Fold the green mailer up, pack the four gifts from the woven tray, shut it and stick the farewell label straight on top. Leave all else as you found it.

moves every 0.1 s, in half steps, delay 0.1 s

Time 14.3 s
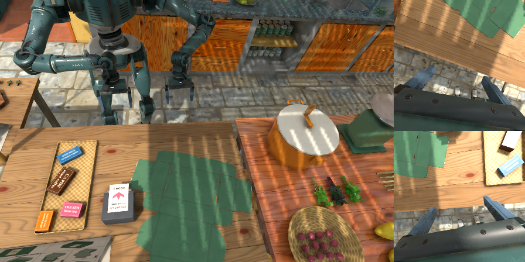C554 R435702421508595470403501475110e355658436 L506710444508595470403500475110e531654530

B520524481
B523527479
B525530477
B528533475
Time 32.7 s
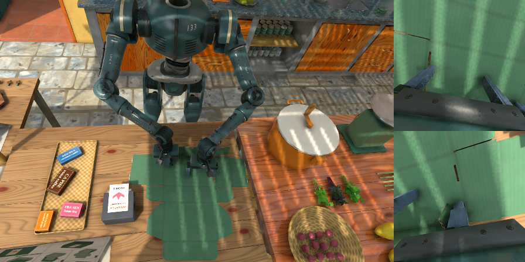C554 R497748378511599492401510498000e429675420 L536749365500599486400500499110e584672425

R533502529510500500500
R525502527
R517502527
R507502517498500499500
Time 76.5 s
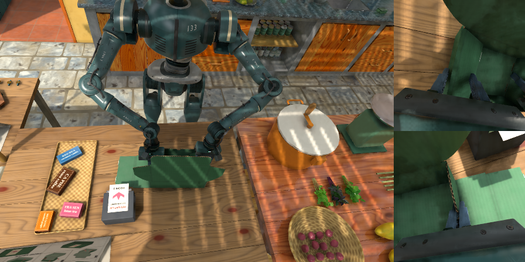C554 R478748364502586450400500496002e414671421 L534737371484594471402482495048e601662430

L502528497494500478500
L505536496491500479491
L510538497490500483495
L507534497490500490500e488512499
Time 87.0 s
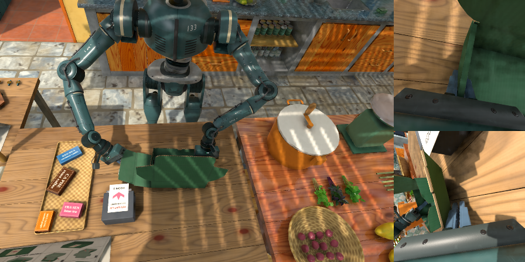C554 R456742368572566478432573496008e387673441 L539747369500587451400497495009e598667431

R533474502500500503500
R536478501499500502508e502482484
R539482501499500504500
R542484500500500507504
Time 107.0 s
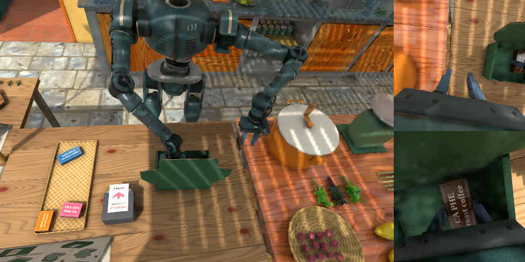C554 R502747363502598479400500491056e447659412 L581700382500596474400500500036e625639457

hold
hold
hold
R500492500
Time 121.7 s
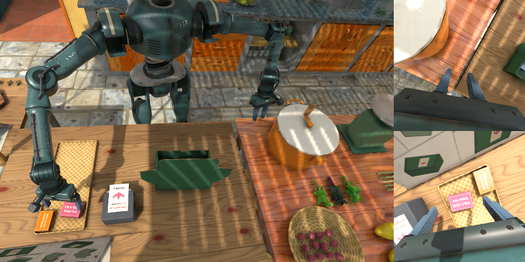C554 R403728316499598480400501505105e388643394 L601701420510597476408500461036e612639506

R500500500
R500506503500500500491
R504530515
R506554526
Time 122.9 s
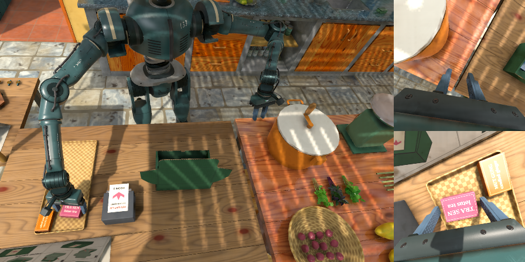C554 R403746318499598479400500505088e395653392 L601701420510597476408500461036e612639506

hold
R499494502
R503460502
R507424505500498500500
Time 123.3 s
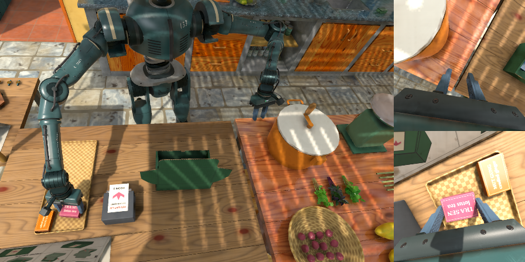C554 R403745318499598480400500505073e394652393 L601701420510597476408500461036e612639506

R522416521
R538430540500496500490
R555442554
R566450562501498498500e468460521 Le500502500
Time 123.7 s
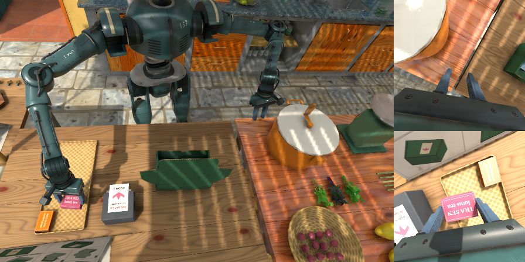C554 R409728324499598479400500503073e385641396 L601701420510597476408500461036e612639506

R571454566501498498500
R570454567503496500500
R571456566
R574460565500496500500
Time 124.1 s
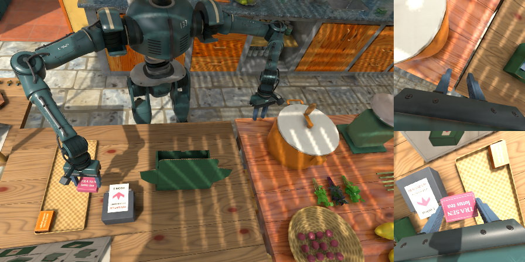C554 R423718338500598479400500501073e379635401 L601701420510597476408500461036e612639506

R582466561
R587472557501496498500e522484484
R592482551e537482472
R594488548
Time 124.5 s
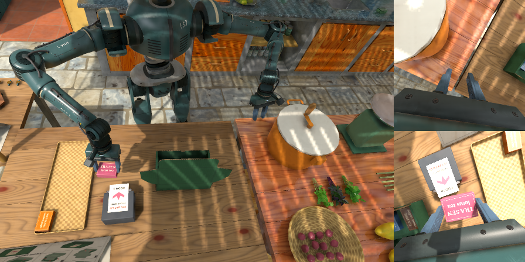C554 R441711350501598479400500498073e380632400 L601701420510597476408500461036e612639506

R596490544502496501500
R598492545
R599494544500496500500
R597496543e573492466
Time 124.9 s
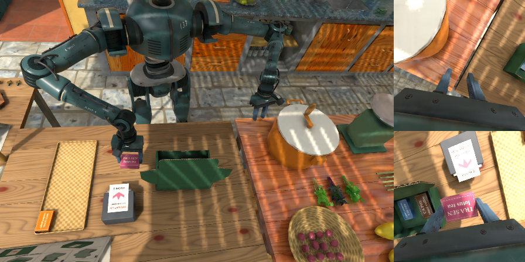C554 R461709360500598479400500497073e391630392 L601701420510597476408500461036e612640506

R598504531501496498500e585494467
R601516521
R599532509500496500500
R596544500498496499500
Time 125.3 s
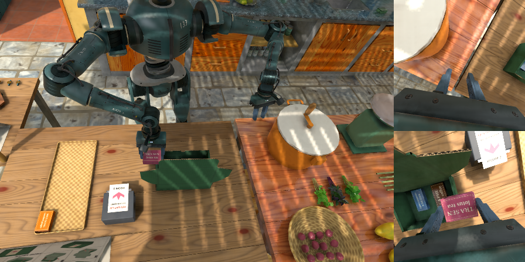C554 R482711366501598480400500494073e410630385 L601701420510597476408500461036e612639506

R595548492
R586546490498498499500e588532497
R555528492e558518502 Le501496498
R520508497500498500500e519504501
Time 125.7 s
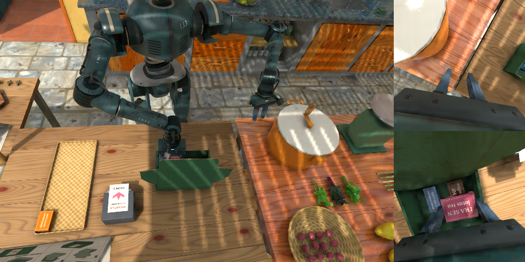C554 R501721365501598479400500492073e430637383 L601701420510597476408500461036e612640506

hold
hold
R498528496
R497556493
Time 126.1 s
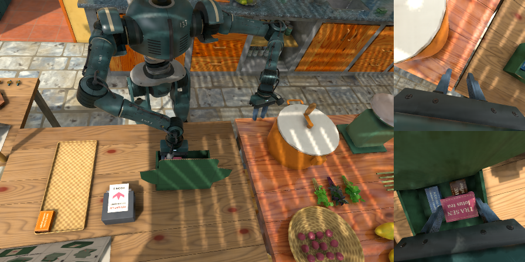C554 R502722364502598479400500492073e433638383 L601701420510597476408500461036e612638506

R497570493
R497566493
R498550496
R500532500e508514503
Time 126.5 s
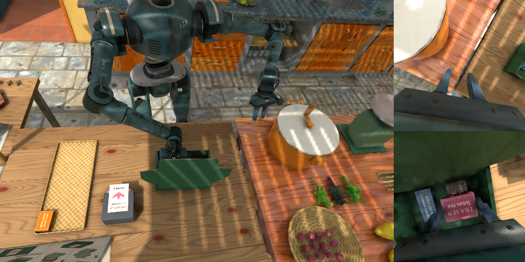C554 R502736363501598480400500492073e435646384 L601701420510597476408500461036e612638506

R500518500e506506502
R500512500e502502501
R500506500
R500504500500500500514
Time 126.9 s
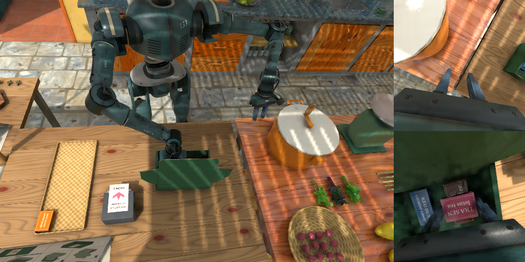C554 R502739363501598479400500492073e436648384 L601701420510597476408500461036e612639506

hold
hold
hold
R499494502
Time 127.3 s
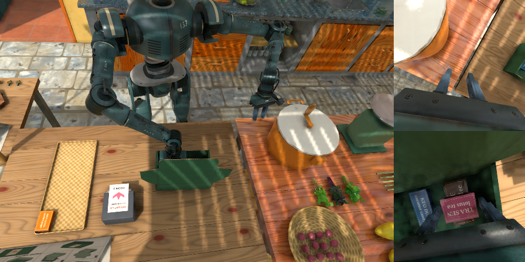C554 R502740363501598479400500492087e437648384 L601701420510597476408500461036e612639506

R500472500
R500446500500500500493
R496434502498500499500
R485440504496500499500
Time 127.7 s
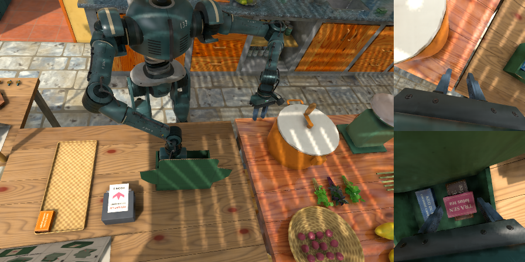C554 R501732363502598479400500492080e435645383 L601701420510597476408500461036e612639506

R460460498496500499500e456464496
R434478492496500499500
R413494484496500499500
R402502482494502501500
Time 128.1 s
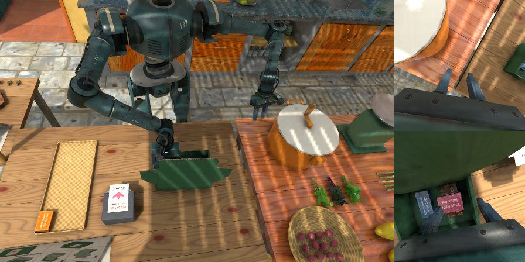C554 R491725362503597475400500492080e425638383 L601701420510597476408500461036e612639506

R399504479494502501500
R400504482493500500500e414490520
R400504482493500500500e415488525
R398506481493500500500e416492531
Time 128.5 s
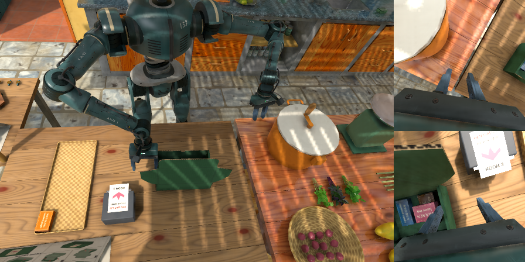C554 R470725358503596471400500492080e406637386 L601701420510597476408500461036e612639506

R399506479494502501500
R399506479494502501500
R401504476493500500500e419514551
R399504472493500500500
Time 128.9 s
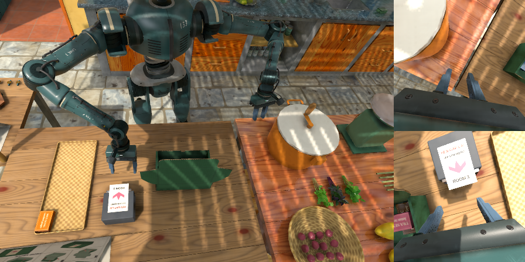C554 R448727354503594466400500493080e389636394 L601701420510597476408500461036e612639506

R402504465493502500500
R406504460493502500500
R408504456494500501500
R408502454494500501500
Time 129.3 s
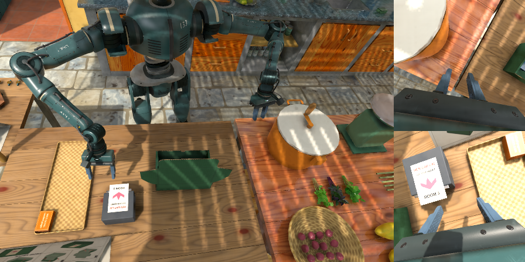C554 R428727346503592461400500493080e375638404 L601701420510597476408500461036e612639506

R410502450493502500500
R410504450493502500500
R409504452493500500500
R408504454493500500500
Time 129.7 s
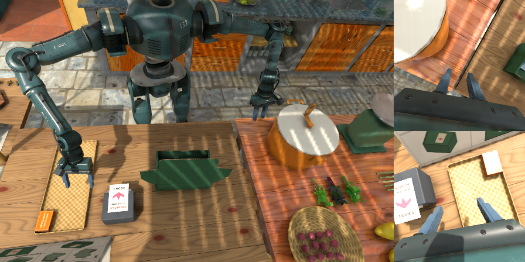C554 R409728336503590457400500494080e370638410 L601701420510597476408500461036e612639506

R409502452493502500500
R410502450493502500500
R409502452492500501500
R415502457492500501500
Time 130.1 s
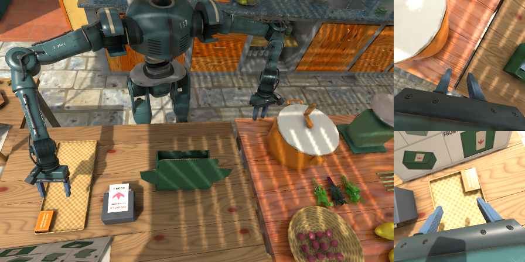C554 R389729326503588453400500495080e368639412 L601701420510597476408500461036e612639506

R447502472
R481500489
hold
hold
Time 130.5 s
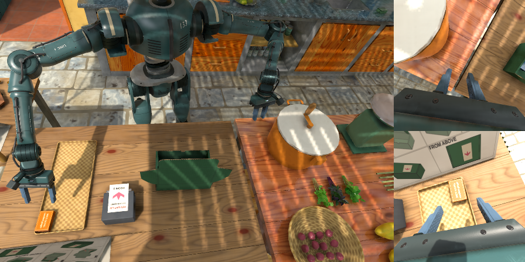C554 R380729321503587450400500494080e369641411 L601701420510597476408500461036e612639506

hold
hold
R502500501
R502502501
hold
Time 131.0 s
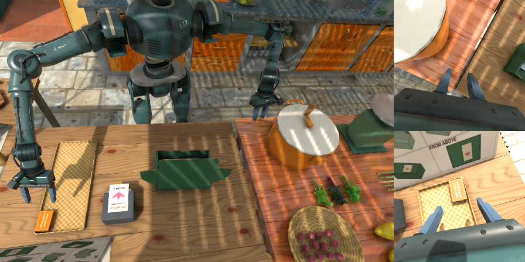C554 R380729321503587450400500495080e369641411 L601701420510597476408500461036e612639506

hold
hold
R504524466504500501490
R511548434507498500500
R514558436
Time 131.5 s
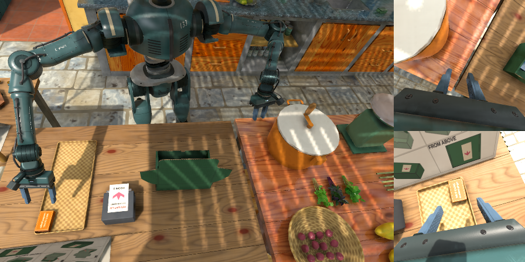C554 R380731319502587451400500495079e372642408 L601701420510596476408500461036e612639506

R506554460
R501546474
R501540478
R508526489
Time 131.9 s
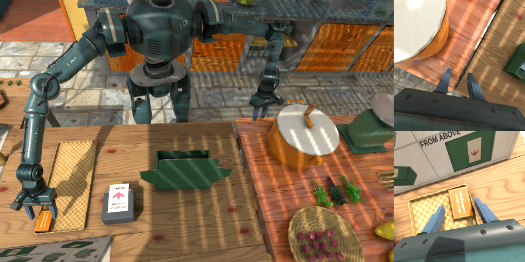C554 R382742308503588453400500494070e386655398 L601701420510597476408500461036e612639506

R517510497
R524498500
R530500502
R522508504
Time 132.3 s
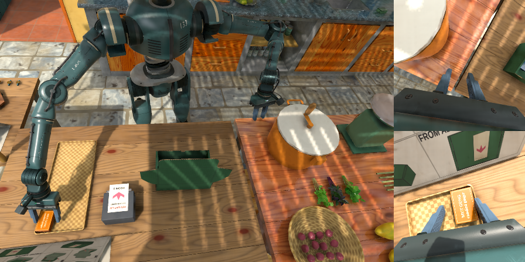C554 R385746307503588453400500494070e390659397 L601701420510597476408500461036e612639506

R507514507500500500471
R493512507
R486506502
R490502500
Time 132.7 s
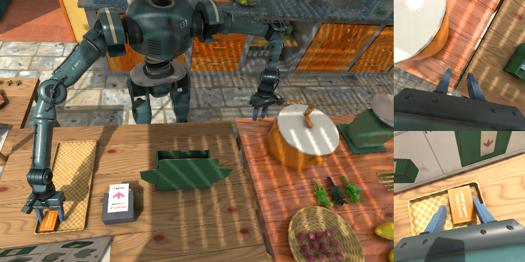C554 R387748308503588453400500494058e390659397 L601701420510597476408500461036e612639506

R498492499
R503460500e478456499
R508424503e458424504
R525420520
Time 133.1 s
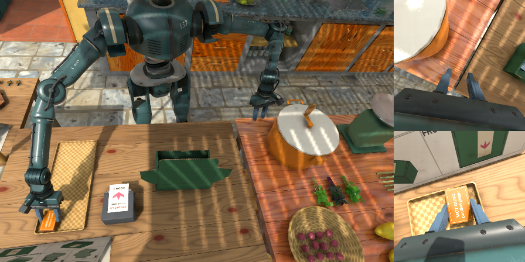C554 R386745308503588453400500493049e388656397 L601701420510597476408500461036e612638506

R548438539
R569456552e456454527
R581464558e463470528
R586466559501500498500e473474525
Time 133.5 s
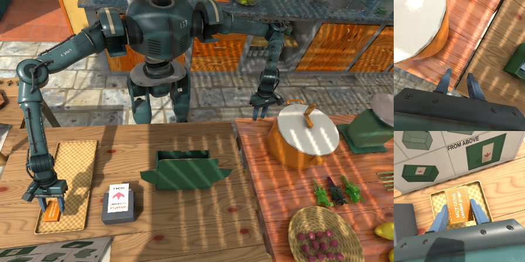C554 R395731315503588453400500494049e378641402 L601701420510597476408500461036e612639506

R587466560
R586468562
R585470561
R585468561
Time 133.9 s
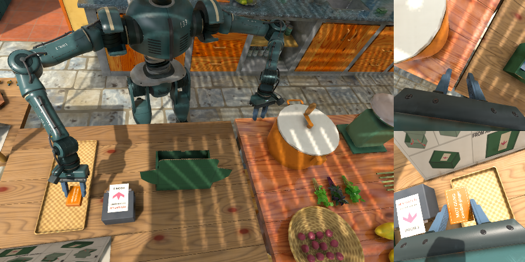C554 R413723328503588453400500494049e373637406 L601701420510597476408500461036e612638506

R586468559
R588470558500498500500e514490483
R588474558e523490475
R591480558e534492470
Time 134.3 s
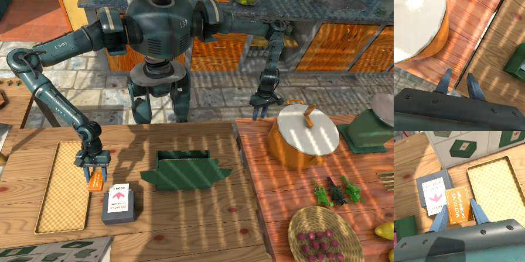C554 R432716341503588453400500493049e374635405 L601701420510597476408500461036e612638506

R592484556e544494463
R594486555e552496458
R596488552e564498455
R601496545e577500452
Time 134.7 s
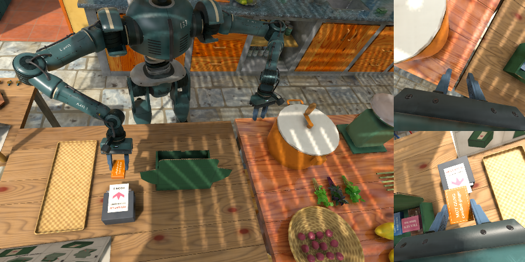C554 R451712353503588453400500493049e383634397 L601701420510597476408500461036e612638506

R602502536e588506452
R605512526501498498500e597510457
R607516515e606516465
R608520511e611518472
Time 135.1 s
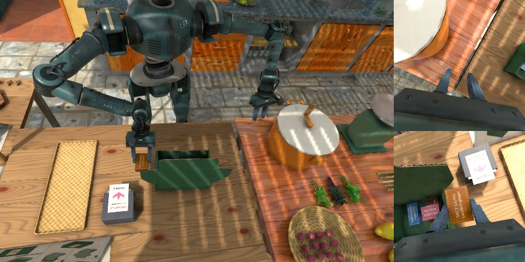C554 R473713361503588453400500493049e402635387 L601701420510597476408500461036e612639506

R606520510
R607520508
R607520508
R607522508e604522506
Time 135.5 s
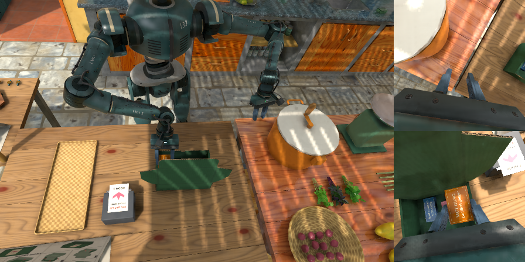C554 R496717363503588453400500493049e425640383 L601701420510597476408500461036e612639506

R607520508500498500500e606520514
R607518508e602524522
R599518509e593526528
R561512504
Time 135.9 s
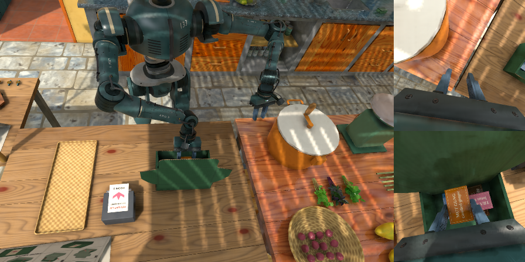C554 R519722364503589454400500492049e447645386 L601701420510597476408500461036e612639506

R522504501
hold
hold
hold
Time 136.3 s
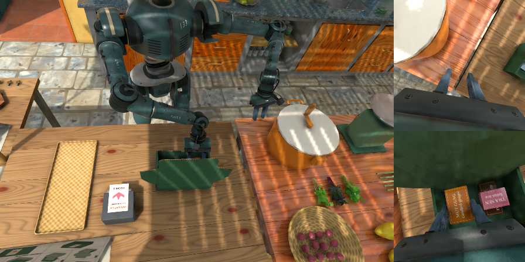C554 R527723365504589454400500492049e455647388 L601701420510597476408500461036e612638506

hold
R500498497
hold
R500498497
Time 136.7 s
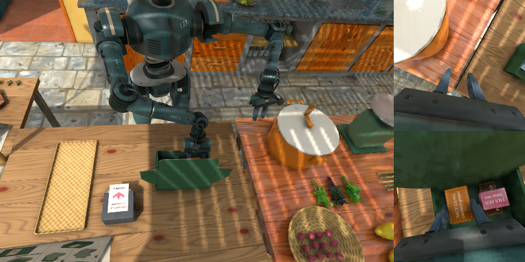C554 R527723365504588454400500492049e455647388 L601701420510597476408500461036e612639506

hold
hold
hold
R501530498
R502562497
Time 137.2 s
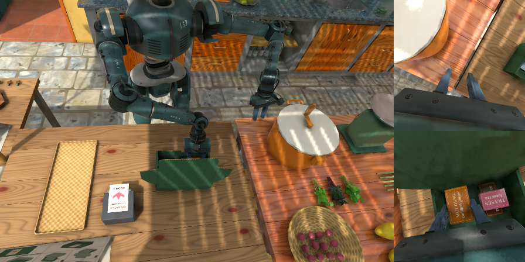C554 R527723365504588454400500492049e455647388 L601701420510597476408500461036e612639506

R502578497
R502570497e513538517
R501552498e512526514
R500534500
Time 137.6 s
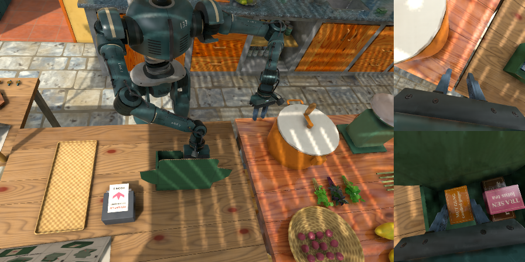C554 R527737364504589454400500492049e458656391 L601701420510597476408500461036e612639506

R500520500
R500512500
R500506500
R500502500500500500514
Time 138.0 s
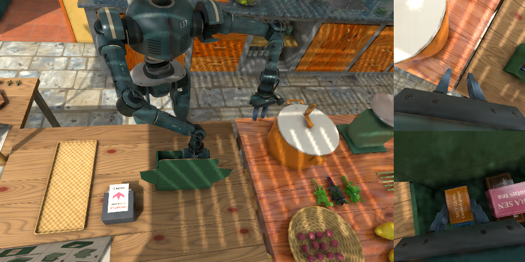C554 R527743364504588454400500492049e459659393 L601701420510597476408500461036e612638506

R499502502500500500513
hold
R500500500
R501494498 L496500495500502500514
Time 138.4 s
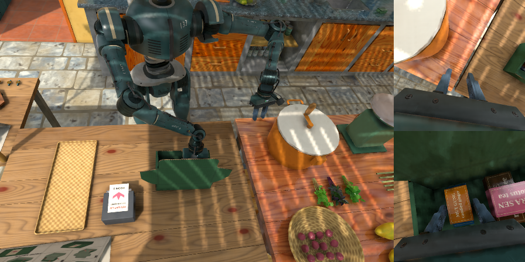C554 R527743364504588453400500492062e459659393 L601701420510597476408500461036e612638506

R500470500 L479504468498512496500
R500444500500500500460 L458506438497524493500
R496428502500500500460e481452479 L447506423496530492500
R488424503503500500460e475448477 L447506420496532492500
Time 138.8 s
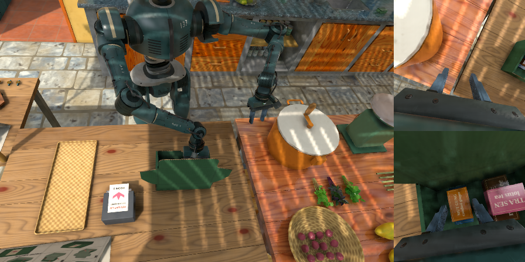C554 R527737364504588453400500492053e457656391 L596701413510596474405502470050e611639499

R462430498503500500460e455452473 L448508421496532492500
R437444492502500501465e431458473 L447508423496530492500
R412460486502500501500e413466474 L445508422493530493500
R400468482e402466479 L447506420493532493500
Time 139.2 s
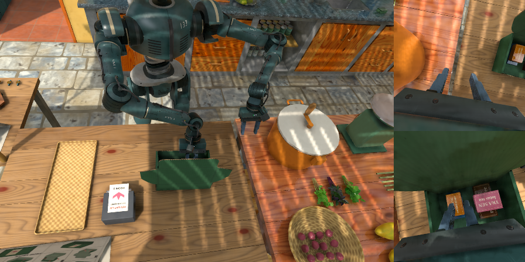C554 R520722364504589454400500491017e448645386 L585703396509595470401507492050e608642482

R396472480504500501500 L448506421496532492500
R396470480 L448506421496530492500
R395470479 L448506421495530494500
R396472480502502501500e399472511 L447506423493532493500e458502435
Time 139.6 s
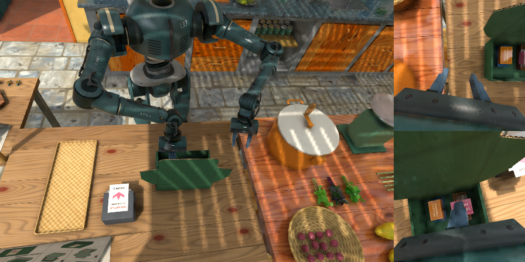C554 R498715360504590456400500491000e426639383 L573705379507593465402513515050e601644467

R396472480e400474519 L447506423494532491500
R396472480503500502500e400478527 L452506426496528492500
R394472480e401480535 L469504453498518496500e471500469
R404472483503500500500e410482539 L487500483e490506490
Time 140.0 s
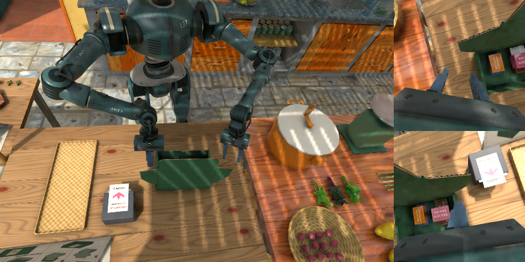C554 R476709356504590457400500491000e403634387 L562706363504592460409519536050e591644453

R441482492 L500500500e500504500
R480492498 Le502502504
R498502499
hold
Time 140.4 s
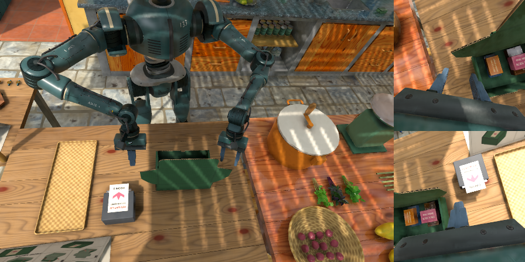C554 R462705354504591458400501491000e391632393 L561706361503591460410520539050e589645451

hold
hold
L502500501
hold
L502498501
